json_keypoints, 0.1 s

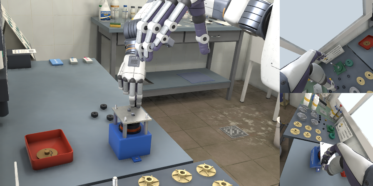R 482 -226 138, -1 0 -100, 47 88 0, 17, tips 15 31 124, 24 63 126, 6 63 125, -10 43 56, -22 41 51. L 572 117 391, 0 0 -100, -100 0 0, 96, tips 15 12 123, 21 -106 124, 4 -106 125, -13 -107 122, -28 -104 102. Base. Camera 819 528 505, -39 -84 -38, -92 39 6
{"right": {"points": [483.1, -226.0, 258.2, 473.8, -242.1, 138.3, 491.0, -209.8, 138.2], "thumb": [14.6, 31.3, 123.8], "index": [24.1, 62.9, 126.1], "middle": [5.9, 62.9, 125.1], "ring": [-10.1, 42.7, 56.2], "little": [-21.8, 41.4, 50.6]}, "left": {"points": [572.5, 116.7, 510.6, 514.4, 116.6, 390.6, 630.4, 116.6, 390.6], "thumb": [15.1, 12.0, 123.1], "index": [21.1, -105.7, 124.2], "middle": [4.0, -106.2, 125.3], "ring": [-12.5, -106.9, 121.5], "little": [-28.1, -104.4, 102.2]}, "base": [0.0, 0.0, 0.000]}

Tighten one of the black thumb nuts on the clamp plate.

{"right": {"points": [482.7, -227.3, 258.3, 475.5, -245.1, 138.2, 490.4, -208.3, 138.4], "thumb": [14.6, 29.3, 123.8], "index": [24.0, 65.9, 126.0], "middle": [5.9, 64.9, 125.1], "ring": [-9.9, 41.3, 56.1], "little": [-21.4, 41.4, 50.4]}, "left": {"points": [572.1, 116.1, 510.7, 514.1, 116.0, 390.7, 630.1, 116.0, 390.7]}, "base": [0.0, -0.1, 0.000]}
